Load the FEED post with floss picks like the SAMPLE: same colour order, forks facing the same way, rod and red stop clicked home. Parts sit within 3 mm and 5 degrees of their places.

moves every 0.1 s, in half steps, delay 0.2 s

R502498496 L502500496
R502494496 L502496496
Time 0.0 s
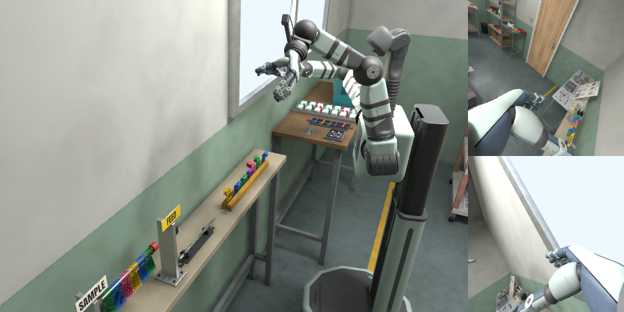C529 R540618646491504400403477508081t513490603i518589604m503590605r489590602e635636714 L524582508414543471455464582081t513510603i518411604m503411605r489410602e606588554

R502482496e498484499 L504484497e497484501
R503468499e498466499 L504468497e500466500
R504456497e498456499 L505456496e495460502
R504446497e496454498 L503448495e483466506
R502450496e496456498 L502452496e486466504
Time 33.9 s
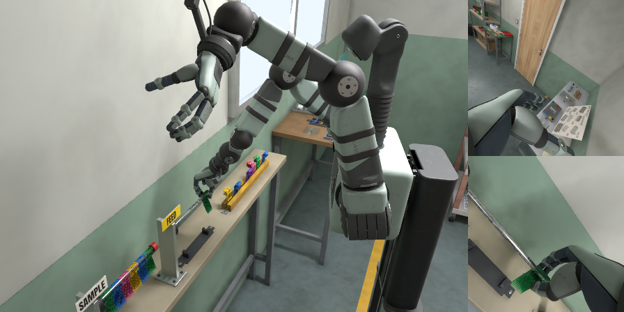C529 R478690533505600501412504547022t512521605i520555606m505556605r491535547e539585532 L474556397414543471454464581081t513510603i518411604m503411605r489410602e555563443

Ri500499500r500500504
hold
R501484503t500497500i500503500m500503500r500500502
R498464508m500504500
R510456524503500504500
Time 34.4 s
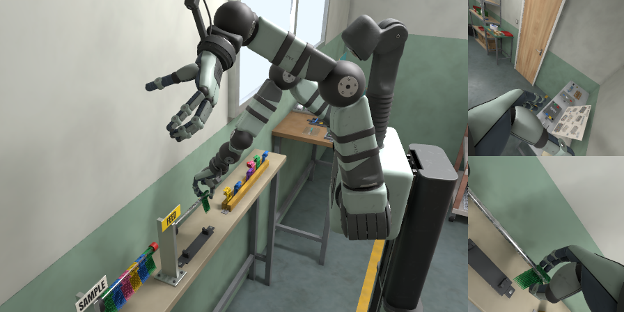C529 R478690534505600501412504547031t513517605i520561606m505561605r491534554e539584533 L474556397414543471454464581081t513510603i518411604m503411605r489410602e555563444

R526462544504498509500
R540476563506498515500e528474541
R552492575508498518500e523482545
R557504579510498519500
R557512579508498518500
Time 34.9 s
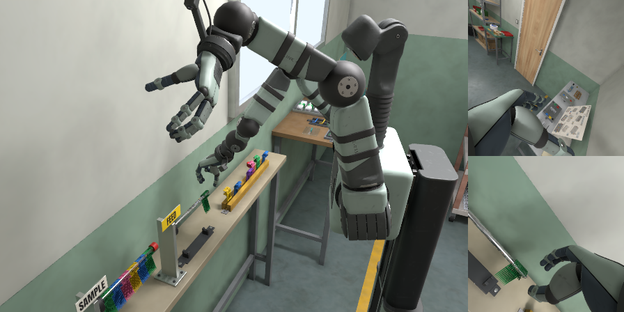C529 R483681545497600505412495546038t513515605i520564606m506565605r491534555e547576541 L474556396414543471454464581081t513510603i518411604m503411605r489410602e555562443

R556522577508498518500
R553532573508498518500
R552540572508498518500
R549544568506498517500
R540540556506498515500
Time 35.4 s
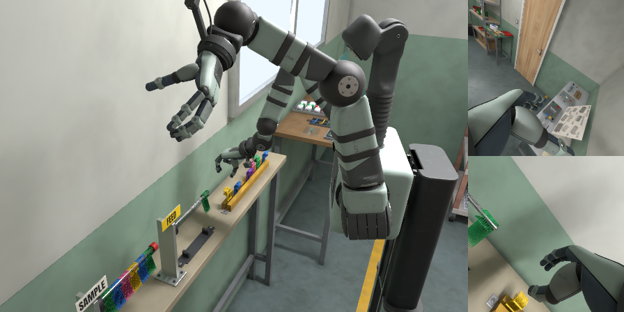C529 R498687566479597512413476543038t513515605i520564606m506565605r491534555e547581557 L474556397414543471454464581081t513510603i518411604m503411605r489410602e555562443

R529530539504500509500
R521524528503500506500
R520522522503498506500e530548578
R520522522502498508500e533560585
R519522524502498508500e523572570
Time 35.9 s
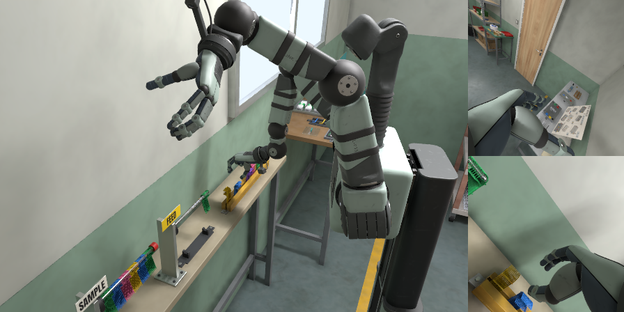C529 R506696578470594516416466542038t513515605i520564606m506565605r491534555e550590575 L474556397414543471454464581081t513510603i518411604m503411605r489410602e555562443

R518520526503498506500e521578557
R512512520503500506500
hold
hold
R501496494
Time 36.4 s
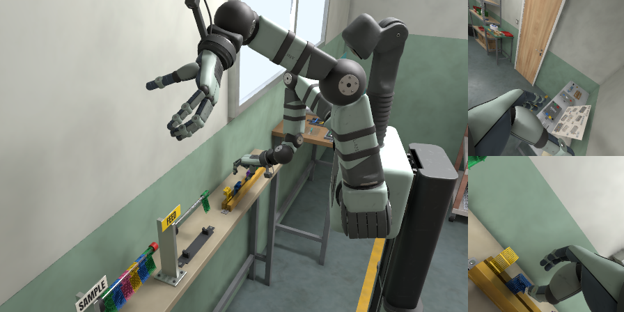C529 R510702585465592518418460541038t513515605i520564606m506565605r491534555e557607593 L474556397414543471454464581081t513510603i518411604m503411605r489410602e555562443

hold
hold
hold
hold
R503498495
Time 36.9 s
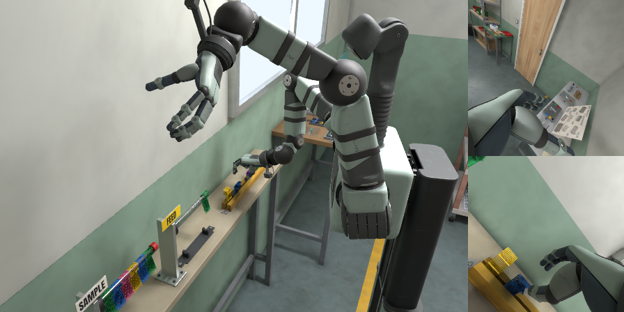C529 R510702585464592518418460540038t513515605i520564606m506565605r491534555e557608593 L474556397414543471454464581081t513510603i518411604m503411605r489410602e555562443

R504498493
hold
hold
hold
R499516497
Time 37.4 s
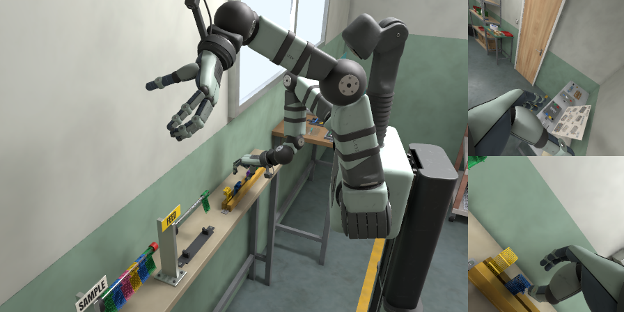C529 R510702585464592518418460540038t513515605i520564606m506565605r491534555e557608593 L474556397414543471454464581081t513510603i518411604m503411605r489410602e555562443

R496532500
R495538502502498501500
R495536502t500503500i500497500m500498500
R496532500500500500500i500498500m500499500
R498524499t500508499i500496499m500497499r500500499
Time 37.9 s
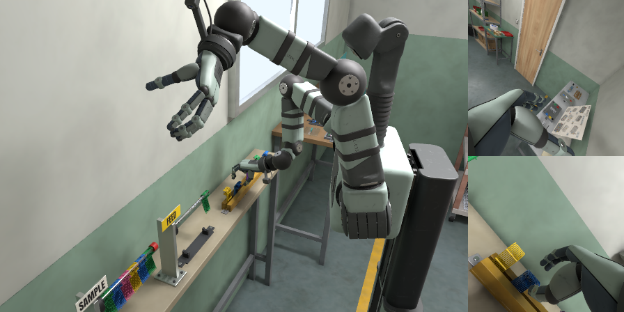C529 R508709585464591519418459539037t513515605i520564606m506565605r491534555e553617594 L474556397414543471454464581081t513510603i518411604m503411605r489410602e555562443

R501514498t500501500i500499500m500497500r500500501
Rm500498500r500500501
hold
Rt500501500i500498500m500499500
Rt500505500i500494500m500495500
Ri500494500r500500499
